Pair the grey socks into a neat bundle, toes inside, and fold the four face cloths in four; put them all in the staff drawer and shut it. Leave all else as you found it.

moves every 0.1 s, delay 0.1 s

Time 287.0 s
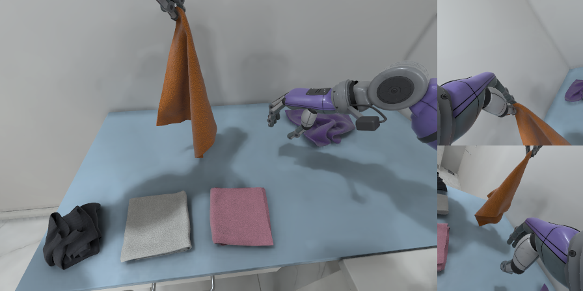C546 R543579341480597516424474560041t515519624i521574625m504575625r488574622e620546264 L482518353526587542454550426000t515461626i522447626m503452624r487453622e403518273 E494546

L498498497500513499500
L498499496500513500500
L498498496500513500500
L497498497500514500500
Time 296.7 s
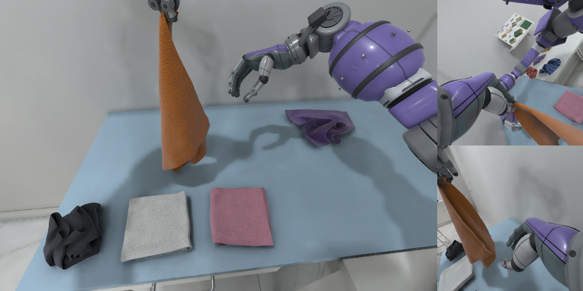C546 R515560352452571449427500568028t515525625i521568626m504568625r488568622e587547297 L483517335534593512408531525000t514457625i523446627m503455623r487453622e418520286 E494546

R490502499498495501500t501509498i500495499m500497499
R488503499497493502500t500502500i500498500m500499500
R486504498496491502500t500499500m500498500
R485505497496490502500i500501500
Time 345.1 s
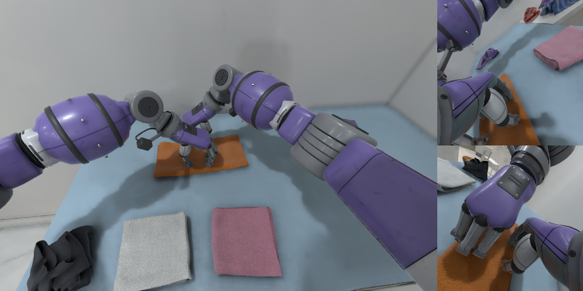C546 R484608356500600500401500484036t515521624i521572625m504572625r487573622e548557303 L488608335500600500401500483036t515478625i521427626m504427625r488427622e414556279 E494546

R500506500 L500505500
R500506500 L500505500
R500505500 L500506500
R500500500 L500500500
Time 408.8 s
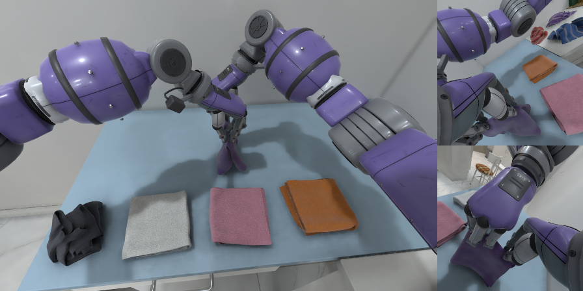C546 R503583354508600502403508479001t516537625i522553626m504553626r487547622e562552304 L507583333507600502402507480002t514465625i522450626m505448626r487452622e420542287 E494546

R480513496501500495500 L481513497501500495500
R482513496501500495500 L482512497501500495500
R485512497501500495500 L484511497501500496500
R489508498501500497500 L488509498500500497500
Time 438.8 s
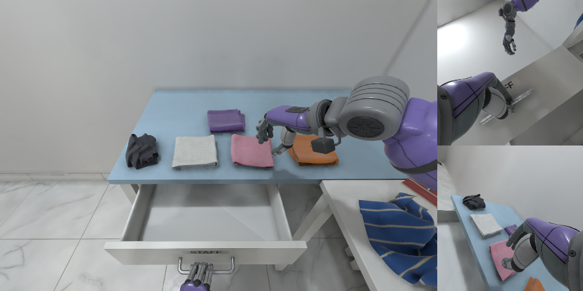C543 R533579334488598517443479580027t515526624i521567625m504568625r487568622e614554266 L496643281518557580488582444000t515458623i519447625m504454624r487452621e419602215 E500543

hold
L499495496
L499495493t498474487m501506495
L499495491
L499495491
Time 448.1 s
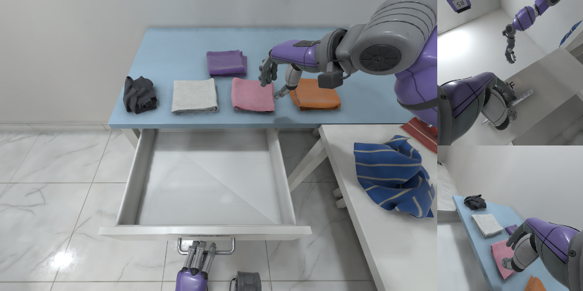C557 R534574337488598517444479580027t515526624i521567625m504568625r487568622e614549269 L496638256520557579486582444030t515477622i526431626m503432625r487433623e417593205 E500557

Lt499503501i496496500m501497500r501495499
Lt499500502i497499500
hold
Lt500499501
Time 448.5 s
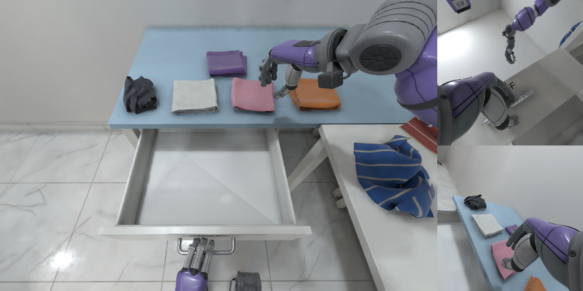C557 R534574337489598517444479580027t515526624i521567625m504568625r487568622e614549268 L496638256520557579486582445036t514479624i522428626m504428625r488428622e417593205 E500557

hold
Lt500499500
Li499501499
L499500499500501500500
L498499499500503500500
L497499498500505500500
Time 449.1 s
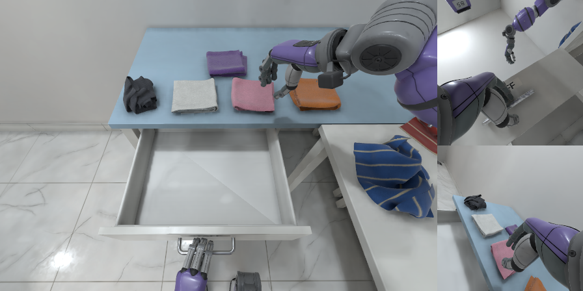C557 R534574337488598517444479580027t515526624i521567625m504568625r487568622e614549268 L495637255522557579485582445034t515478624i521429625m504428625r488428622e416593206 E500557

L496498497500508500500
L495497496500511500500
L495497494499514501500
L495497492498515501500
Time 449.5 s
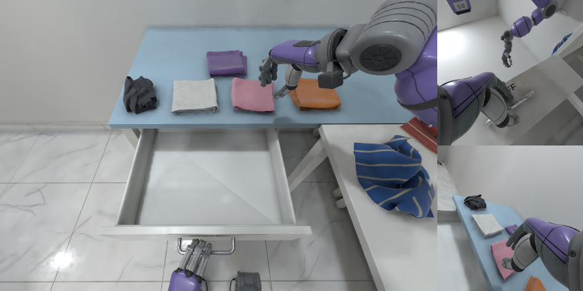C558 R534574337489598517444479580027t515526624i521567625m504568625r487568622e614549268 L494636253533558574475581447034t515478624i521429625m504428625r488428622e408589210 E500557

L495496492498515501500
L495495493498516501500
L494495495498516501500
L494495497498516502500
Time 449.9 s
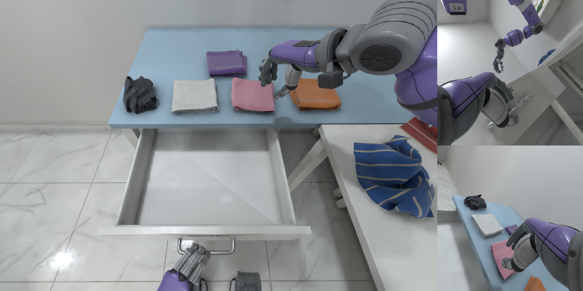C557 R534574337489598517444479580027t515526624i521567625m504568625r487568622e614549268 L492635250548561563462579452034t515478624i521429625m504428625r488428622e399581216 E500557

L493494499497515503500
L492491501497515504500
L491490502497514504500
L489489502496514504500
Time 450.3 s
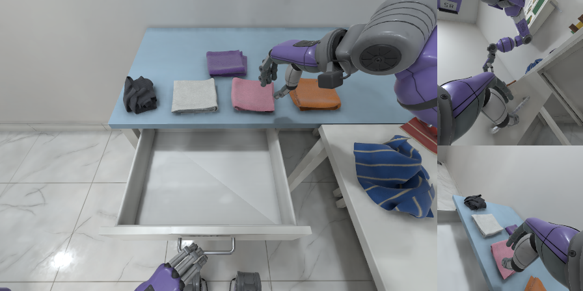C558 R534574337489598517444479580027t515526624i521567625m504568625r487568622e614549268 L489631249557567548448574458034t515478624i521429625m504429625r488428622e390572222 E500557

L488488502496514505500
L489487502497515504500
L489485502497514504500
L489483502497512504500
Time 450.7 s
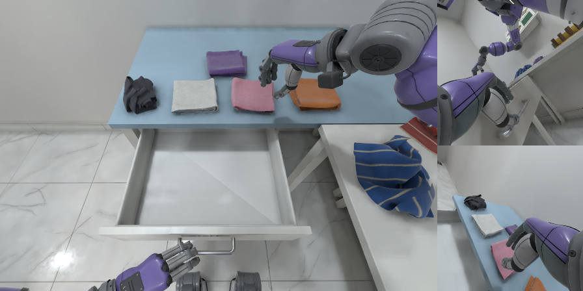C558 R534574337489598517444479580027t515526624i521567625m504568625r487568622e614549268 L484626249560573532435568467034t515478624i521429625m504429625r488428622e383559228 E500557

L489479504498508503500
L489475507499505502500
L490472510499504501500
L492472513499503501500
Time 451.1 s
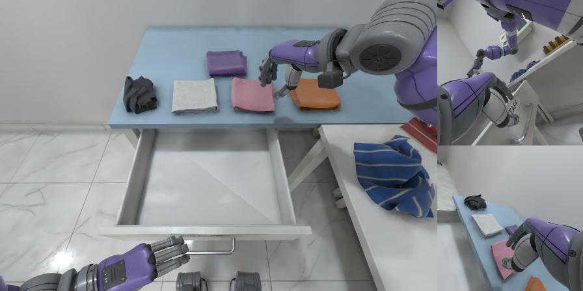C557 R534574337489598517444479580027t515526624i521567625m504568625r487568622e614549268 L479616252560576524429565472034t515478624i521429625m504429625r488428622e379545228 E500557

L495476515499502502500
L499481516499501502500
L502485519499500502500
L504487522499499503500
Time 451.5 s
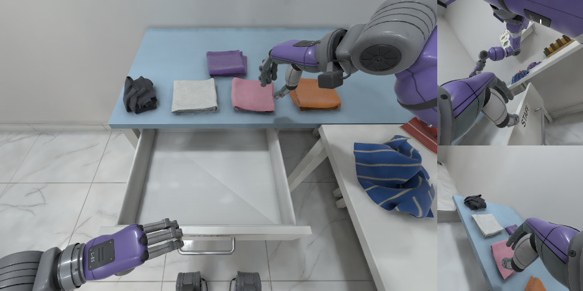C557 R534574337489598517444479580027t515526624i521567625m504568625r487568622e614549268 L478607259558579522427562472034t515478624i521429625m504429625r488428622e378537228 E500557

L505489525499499504500
L506489527499499504500
L507489529499499503500
L506490530499499503500
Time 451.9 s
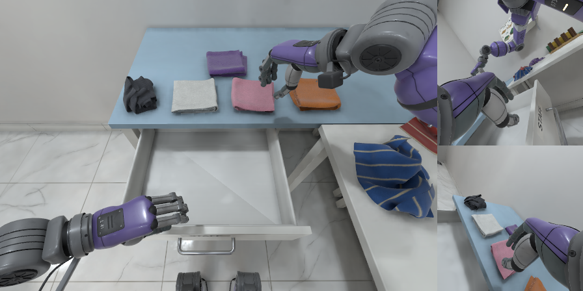C558 R534574337489598517444479580027t515526624i521567625m504568625r487568622e614549268 L481602270553582521424557470034t515478624i521429625m504429625r488428622e378538231 E500557

L506490532499498503500
L505490531499498504500
L503490530499499504500
L502489529499499503500
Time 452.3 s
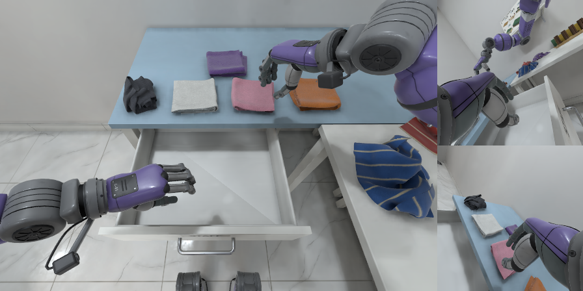C558 R534574337489598517444479580027t515526624i521567625m504568625r487568622e614549268 L483598283548586520421552467034t515478624i521429625m504429625r488428622e379541237 E500557

L501488529498499504500
L500488527498499505500
L498486526498499505500
L496486525498499505500
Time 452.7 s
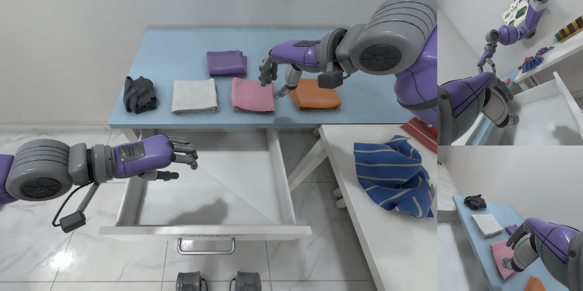C558 R534574337489598517444479580027t515526624i521567625m504568625r487568622e614549268 L483593295542589518418545464034t515478624i521429625m504429625r488428622e380541244 E500557

L495485525498499505500
L495485524498499506500
L493485524498499506500
L492485524498499505500
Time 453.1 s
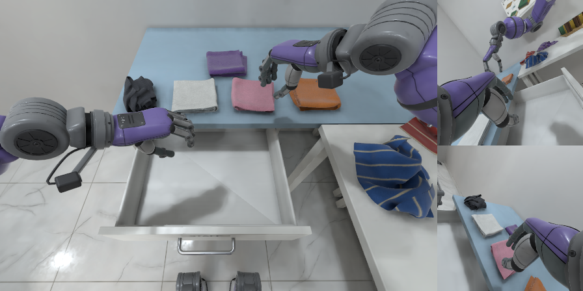C558 R534574337489598517444479580027t515526624i521567625m504568625r487568622e614549268 L480587306534593515415537462034t515478624i521429625m504429625r488428622e382540250 E500557

L491484524498499505500
L490485523498499506500
L490486521498499505500
L491487518498499504500
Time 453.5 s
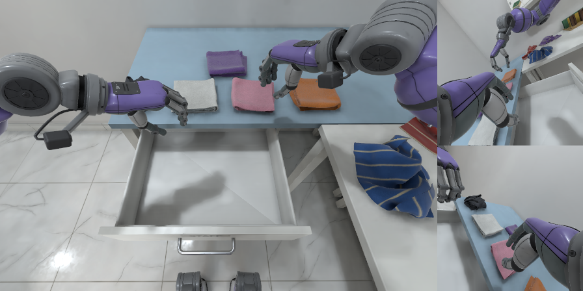C558 R534574337489598517444479580027t515526624i521567625m504568625r487568622e614549268 L476580316526596512413529459034t515478624i521429625m504429625r488428622e384538255 E500557

L493490513499500503500
L496493509500500502500
hold
L499499501
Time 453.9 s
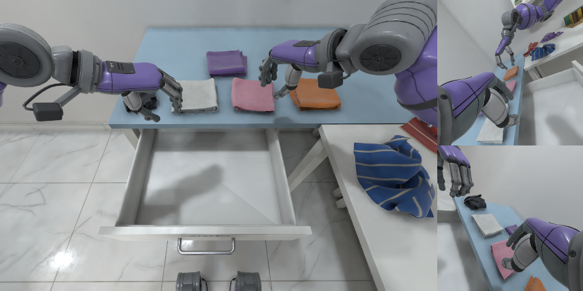C558 R534574337489598517444479580027t515526624i521567625m504568625r487568622e614549268 L473577320523597511413526459034t515478624i521429625m504429625r488428622e385537258 E500557

hold
hold
E500502
E500517
E500537
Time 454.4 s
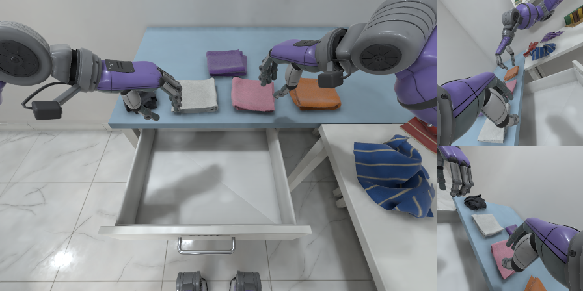C558 R534574337489598517444479580027t515526624i521567625m504568625r487568622e614549269 L473577320523597511413526459034t515478624i521429625m504429625r488428622e384537258 E500558

E500549
E500540
hold
hold
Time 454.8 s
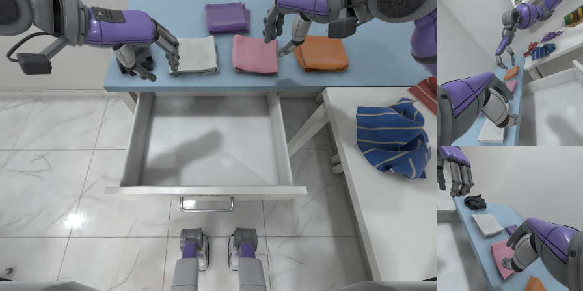C568 R534571339489598517444479580027t515526624i521567625m504568625r487568622e614546271 L473574322523597511413526459034t515478624i521429625m504429625r488428622e384534261 E500568

hold
hold
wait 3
B507499500
B520497500
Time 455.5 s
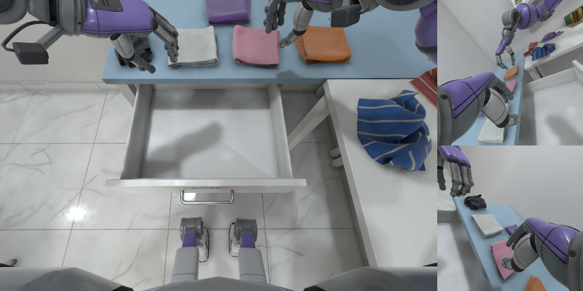C569 R534571340489598517444479580027t515526624i521567625m504568625r487568622e614546272 L473574323523597511413526459034t515478624i521429625m504429625r488428622e385534262 E500569

L500501503499500500500 B535494500
B547492500
B554492500
B552492500
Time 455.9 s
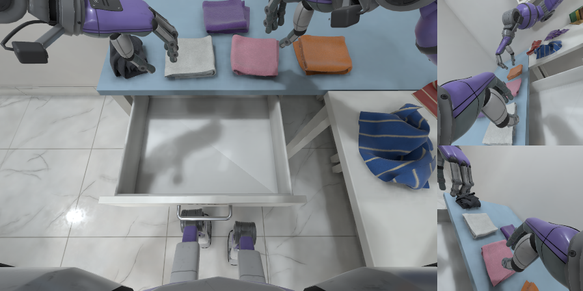C569 R534571340489598517444479580027t515526624i521567625m504568625r487568622e614546274 L473574323524597511413526459034t515478624i521429625m504429625r488428622e385534264 E500569

B546493500
B532495500
B517497499
hold
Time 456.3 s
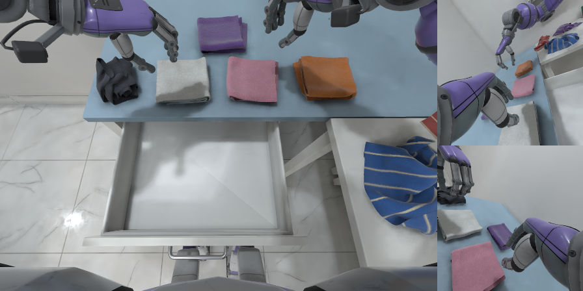C569 R534572339488598517444480580027t515526624i521567625m504568625r487568622e614546270 L473574322523597510412526459034t515478624i521429625m504429625r488428622e384534260 E500569

hold
hold
hold
hold
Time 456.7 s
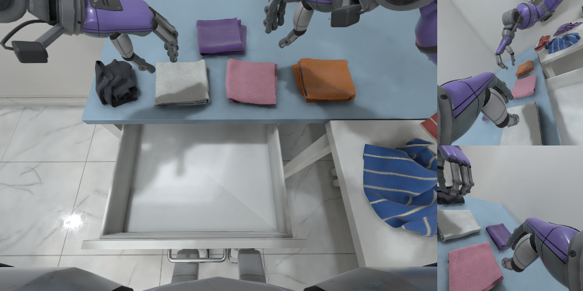C569 R534571340489598517444479580027t515526624i521567625m504568625r487568622e614546271 L473573323524597511413526459034t515478624i521429625m504429625r488428622e385534261 E500569

hold
hold
R497500500500498500500t500496500i500504500m500504500r500504500 L496499500
R493501500500495500500t500494500i500506500m500506500r500506500 L492499500500501500500
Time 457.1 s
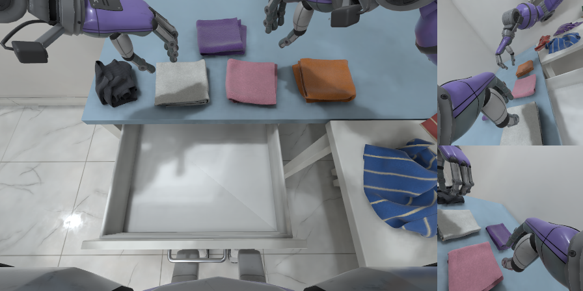C569 R534571340489598517444479580027t515526624i521567625m504568625r487568622e614546271 L473574323524597511412526459034t515478624i521429625m504429625r488428622e384534261 E500569

R489502500500491500500 L487498499500502500500
R485503499500488501500 L484497498500502500500
R482505499500486501500 L479496498500503500500
R480506499500485501500 L476496498500503500500
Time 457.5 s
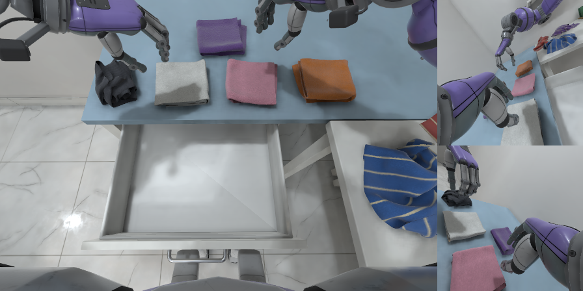C569 R528572339486598515433479571038t515520624i521573625m504574625r487574622e611547274 L467572322524597510411526461034t515478624i521429625m504429625r488428622e382532256 E500569

R479508499501484500500 L474497498500503500500
R478508499501484500500 L474497498500503500500
R479509499500484501500 L474497497500503500500
R478510499500484501500 L473497497500503500500
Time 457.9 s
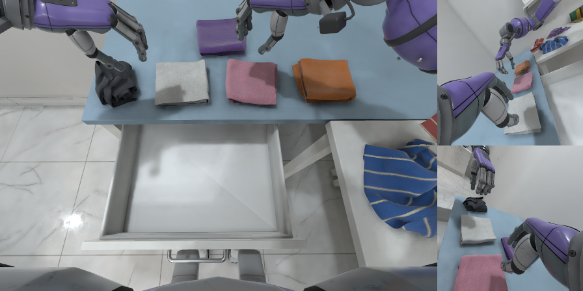C569 R519575339482598512418478553038t515520624i521573625m504574625r487574622e606550279 L456571321525596509410526466034t515478624i521429625m504429625r488428622e380531249 E500569

R478511498500483501500 L472498497500503500500
R478511498500484501500 L472498497500503501500
R476513498500484500500 L472498496499504501500
R474514498500484500500 L472498496499504500500
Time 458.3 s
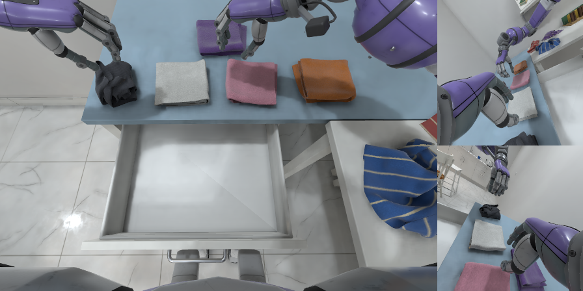C569 R509580338478597507408477531038t515520624i521573625m504574625r487574622e598554285 L444570319525597509408526470034t515478624i521429625m504429625r488428622e379529244 E500569

R472515498500484501500 L471498496500504500500
R473517498500484501500 L470498496500504500500
R476519498500484501500 L469498495500504500500
R481518499500485501500e477505510 L469499495499504501500
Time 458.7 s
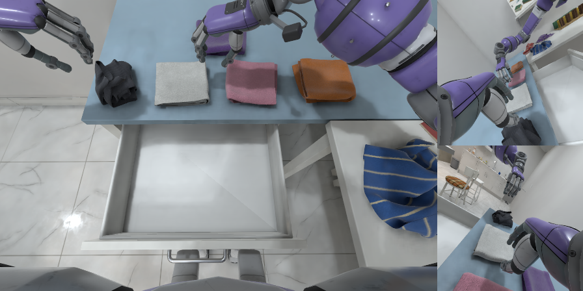C569 R497587337476597501403476508038t515520624i521573625m504574625r487574622e586558291 L431569317526596507407527476034t515478624i521429625m504429625r488428622e378527240 E500569

R487518499501488500500 L466500494499504501500
R494517500501493500500 L466500494500505500500
R497516499500497500500 L467501494500505500500
R498513500 L471500496500504501500
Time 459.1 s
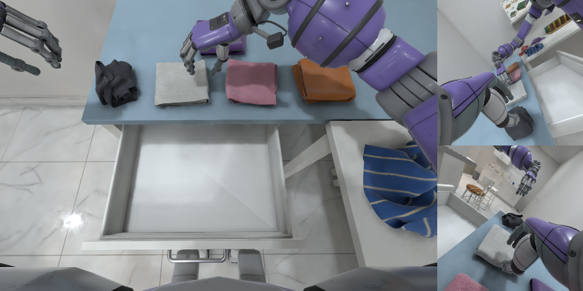C569 R493595336476597498403476493038t515520624i521573625m504574625r487574622e581561292 L417569315526596505405526482034t515478624i521429625m504429625r488428622e378527239 E500569

R499511500 L477500497500503501500
R500507500 L484500498
R500503500 L492500498499501500500
hold
